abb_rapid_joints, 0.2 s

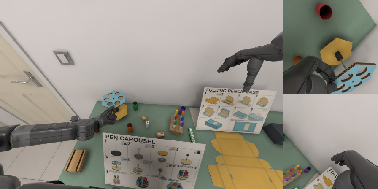R joints 88 70 -51 117 87 -92 30, 404 -300 459, 0 0 -100, 97 26 0, 96, tips 15 -12 123, 21 106 124, 4 106 125, -13 107 122, -28 104 102. L joints 51 67 -92 129 -4 -48 -97, 433 219 171, 96 -29 0, 0 1 100, 2, tips 15 -38 125, 23 -55 125, 5 -55 126, -10 -43 56, -22 -41 51. Torso joints 396. Base. Head 5 46. Camera 71 7 689, 69 6 -72, 9 -100 0
T_ROB_R: MoveAbsJ [88.2,70.2,-51.4,116.7,86.9,-91.6,29.9], vmax, fine, tool0;
T_ROB_R: g_MoveTo 96.0;
T_ROB_R: Set_thumb [15.0,-12.1,123.1];
T_ROB_R: Set_index [21.1,105.7,124.2];
T_ROB_R: Set_middle [4.0,106.3,125.3];
T_ROB_R: Set_ring [-12.5,106.7,121.6];
T_ROB_R: Set_little [-28.2,104.4,102.2];
T_ROB_L: MoveAbsJ [51.3,67.1,-92.4,128.7,-3.7,-48.3,-97.1], vmax, fine, tool0;
T_ROB_L: g_MoveTo 1.8;
T_ROB_L: Set_thumb [14.5,-38.4,124.6];
T_ROB_L: Set_index [23.4,-55.4,124.8];
T_ROB_L: Set_middle [5.4,-54.9,125.5];
T_ROB_L: Set_ring [-10.0,-43.2,56.3];
T_ROB_L: Set_little [-21.7,-41.4,50.7];
Set_torso [396.4];
Set_base [0.0,0.0,0.0];
Set_head [5.0,46.0];

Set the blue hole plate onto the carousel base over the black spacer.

T_ROB_R: Set_thumb [14.9,-12.0,123.1];
T_ROB_R: Set_ring [-12.6,106.7,121.6];
T_ROB_L: MoveAbsJ [51.0,66.9,-92.6,128.3,-4.7,-48.4,-97.3], vmax, fine, tool0;
T_ROB_L: g_MoveTo 0.0;
T_ROB_L: Set_thumb [14.9,-55.9,117.8];
T_ROB_L: Set_index [21.8,-47.2,121.5];
T_ROB_L: Set_middle [5.1,-45.2,120.7];
T_ROB_L: Set_ring [-10.3,-42.5,56.1];
T_ROB_L: Set_little [-21.1,-40.5,51.2];
Set_base [-0.1,-0.1,0.0];
